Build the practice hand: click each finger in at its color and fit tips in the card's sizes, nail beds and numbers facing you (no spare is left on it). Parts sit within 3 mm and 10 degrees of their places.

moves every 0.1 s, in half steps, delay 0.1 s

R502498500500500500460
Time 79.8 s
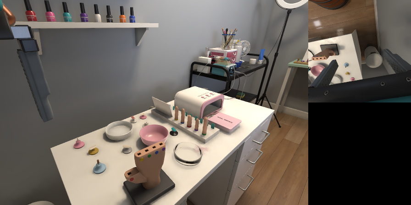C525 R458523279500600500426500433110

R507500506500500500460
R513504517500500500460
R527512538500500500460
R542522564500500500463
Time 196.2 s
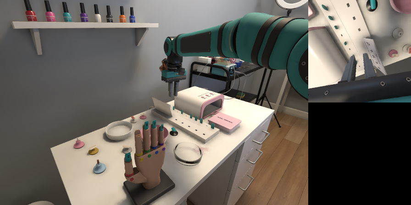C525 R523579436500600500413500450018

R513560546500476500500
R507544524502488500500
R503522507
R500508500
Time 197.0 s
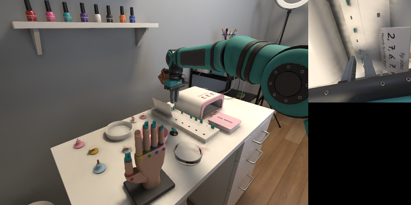C525 R526592447500600500423500436018

hold
R499494496
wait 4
R498504498
R500512498500498500500
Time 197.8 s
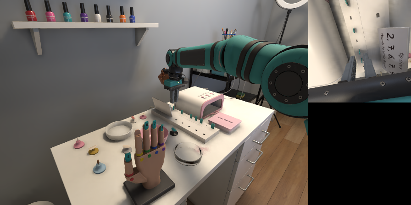C525 R526592447500600500423500436018

R501526496
R501534496
R500532498
R498522498
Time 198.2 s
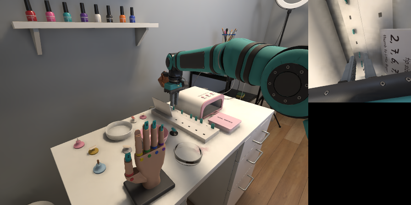C525 R526597446500600500424500435018

R500512498
hold
hold
hold
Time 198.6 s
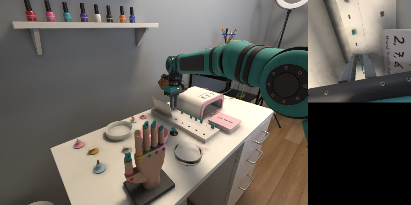C525 R526599446500600500424500435018

R498496498500500500482
hold
hold
R500496498
hold
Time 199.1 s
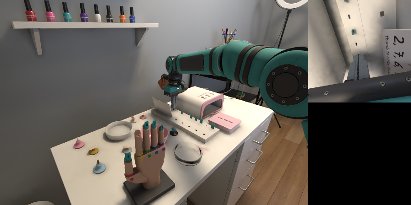C525 R526599446500600500424500435001

hold
R500478498
R501456496500502500500
R499428494500508500500
R496410489500516500500
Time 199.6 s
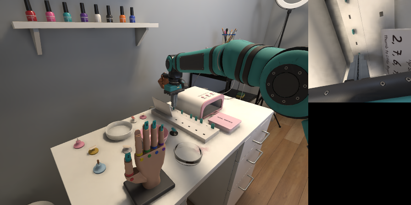C525 R526597446500600500424500436001

R490392478500526500500
R483384462500536500500
R477384442500542498500
R470392428500544498500
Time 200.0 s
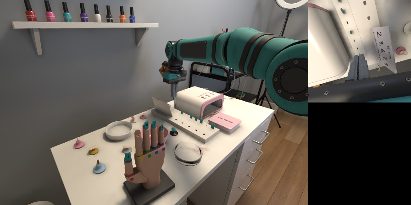C525 R525579443500600500415499447001

R463404413500544500500
R459418402500544500500
R455432393500544500500
R452442388500544500500
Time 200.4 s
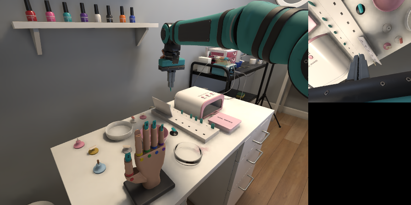C525 R518562429500600500404500472001

R451452383500544500500
R449458381500544500500
R450466377500544500500
R448472377500544500500
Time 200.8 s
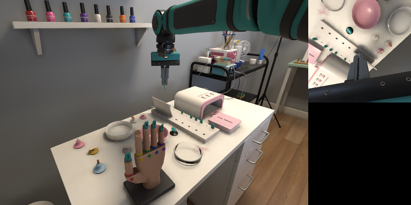C525 R509554409500600500400500499001

R448478377500544500500
R448480377500544500500
R448480377498544500500
R448480375498544500500
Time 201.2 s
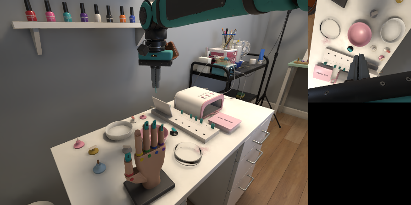C525 R500550388500600501404500527001

R448482377500544500500
R448484375500544500500
R453484374500544502500
R459484373500544502500
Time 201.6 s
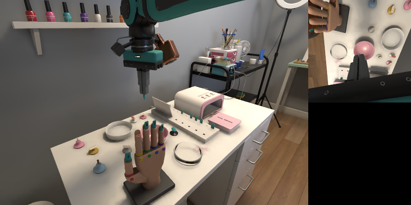C525 R490547366501600501415500552001

R472488371500544502500
R486494370498544500500
R509500379498540500500
R528506396498534500500
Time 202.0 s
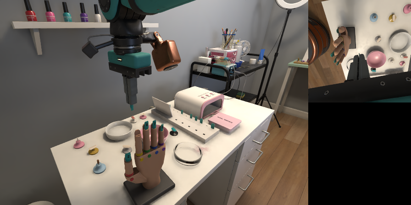C525 R484545344500600501432499573001

R536508426498522500500
R532506454
R521504478
R510500490500500500500
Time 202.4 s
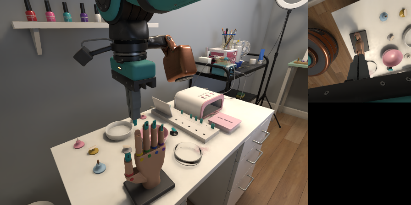C525 R489547329500600500445500583001

hold
hold
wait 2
R502498500
R504498501
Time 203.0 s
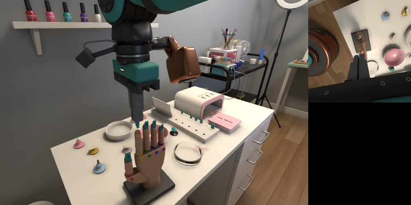C525 R490547328500600500445500583001

hold
hold
hold
R500506500
R500512502
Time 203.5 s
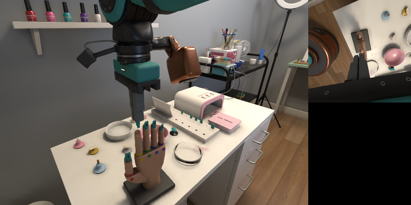C525 R490547328500600500445500583001

R500520502
R500520500
R500522498
R502520498
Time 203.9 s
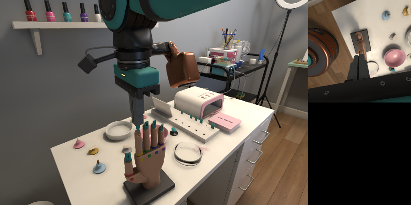C525 R490550328500600500445500583001

R502518498
R502514500
R500510498
hold
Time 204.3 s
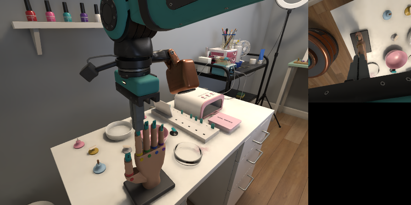C525 R490554328500600500445500583001

hold
hold
R502500498500500500517
hold
hold
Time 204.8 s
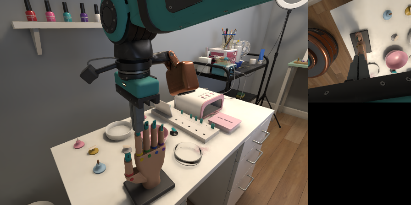C525 R490554328500600500445500583009

hold
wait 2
R500484500
R502468498
R510440492
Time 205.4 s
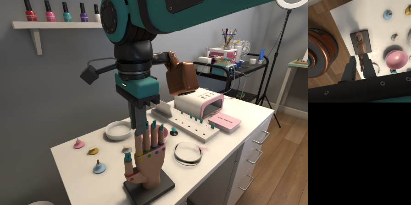C525 R490554328500600500445500583018

R518422481502500502540
R528426471508500510540
R534446466515500517540
R536466465524500523540
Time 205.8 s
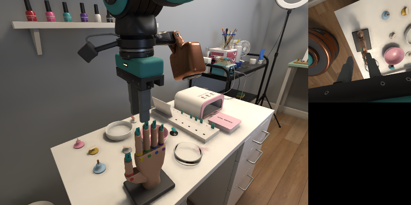C525 R492543326499600502445498583042

R536476465529500528540
R536482463530500531530
R541484460530500531500
R544486454530500531500
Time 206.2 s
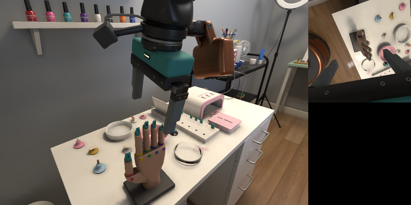C525 R499538320483597517447476581110

R549488451532500531500
R549488451531500529500
R546490456527500526500
R534492466520500521500
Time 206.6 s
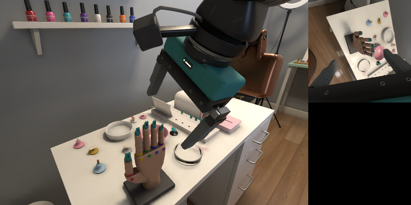C525 R507536311465587535454452574110

R523496476513500515500
hold
R505496495504500503500
hold
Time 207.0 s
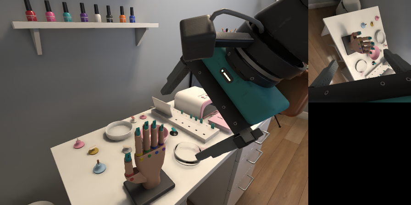C525 R511536307457579543459440569110

hold
hold
R502498498
hold
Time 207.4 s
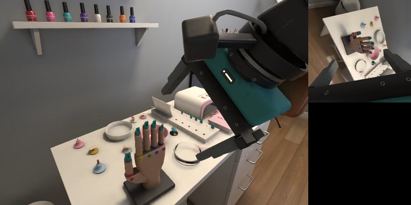C525 R511536307457579544459440568110

hold
hold
hold
hold
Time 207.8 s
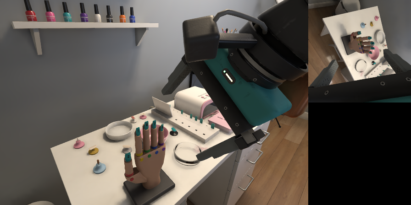C525 R511536307457579544459440568110

done
